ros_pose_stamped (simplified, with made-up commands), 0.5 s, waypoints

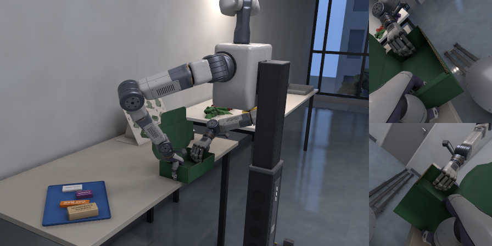R 285 -131 799, 3 30 -95, 2 95 30, 11, tips 17 34 123, 20 58 125, 4 61 124, -12 60 121, -27 69 109. L 288 115 796, 0 2 -100, 2 100 2, 7, tips 16 -34 124, 21 -54 124, 4 -58 124, -13 -55 122, -28 -68 109. Base. Camera -541 1512 1509, 48 -84 -26, -86 -50 3
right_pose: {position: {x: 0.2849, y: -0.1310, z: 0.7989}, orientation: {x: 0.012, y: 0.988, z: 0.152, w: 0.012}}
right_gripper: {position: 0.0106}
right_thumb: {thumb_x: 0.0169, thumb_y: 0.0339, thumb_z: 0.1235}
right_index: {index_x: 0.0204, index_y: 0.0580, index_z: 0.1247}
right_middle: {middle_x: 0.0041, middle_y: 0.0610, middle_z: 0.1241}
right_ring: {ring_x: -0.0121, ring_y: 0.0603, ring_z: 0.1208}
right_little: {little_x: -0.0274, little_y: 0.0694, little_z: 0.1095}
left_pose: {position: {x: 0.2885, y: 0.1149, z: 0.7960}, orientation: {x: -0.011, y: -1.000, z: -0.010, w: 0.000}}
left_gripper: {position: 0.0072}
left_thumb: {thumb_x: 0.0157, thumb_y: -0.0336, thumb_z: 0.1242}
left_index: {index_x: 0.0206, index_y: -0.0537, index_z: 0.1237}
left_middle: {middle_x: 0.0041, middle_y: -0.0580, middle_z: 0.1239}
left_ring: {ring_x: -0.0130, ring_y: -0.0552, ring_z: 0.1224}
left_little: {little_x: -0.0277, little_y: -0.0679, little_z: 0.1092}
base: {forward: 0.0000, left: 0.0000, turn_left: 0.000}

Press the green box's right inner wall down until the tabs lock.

right_pose: {position: {x: 0.2854, y: -0.1299, z: 0.7906}, orientation: {x: 0.015, y: 1.000, z: 0.001, w: 0.002}}
right_gripper: {position: 0.0001}
right_thumb: {thumb_x: 0.0156, thumb_y: 0.0403, thumb_z: 0.1212}
right_index: {index_x: 0.0203, index_y: 0.0558, index_z: 0.1242}
right_middle: {middle_x: 0.0041, middle_y: 0.0610, middle_z: 0.1240}
right_ring: {ring_x: -0.0121, ring_y: 0.0604, ring_z: 0.1208}
right_little: {little_x: -0.0270, little_y: 0.0680, little_z: 0.1096}
left_pose: {position: {x: 0.2894, y: 0.1181, z: 0.7893}, orientation: {x: -0.009, y: -1.000, z: -0.016, w: 0.000}}
left_gripper: {position: 0.0002}
left_thumb: {thumb_x: 0.0185, thumb_y: -0.0416, thumb_z: 0.1222}
left_index: {index_x: 0.0202, index_y: -0.0526, index_z: 0.1236}
left_middle: {middle_x: 0.0041, middle_y: -0.0584, middle_z: 0.1240}
left_ring: {ring_x: -0.0128, ring_y: -0.0534, ring_z: 0.1217}
left_little: {little_x: -0.0275, little_y: -0.0675, little_z: 0.1092}
